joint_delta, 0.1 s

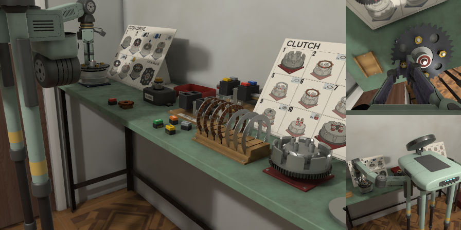R joints -98 105 81 78 77 102 37, 531 489 107, 0 0 -100, -32 -95 0, 13. Torso joints 593. Base. Camera -90 -1032 356, 57 76 -31, 81 -59 1

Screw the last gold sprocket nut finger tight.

R500488484505515511803487 B500500500
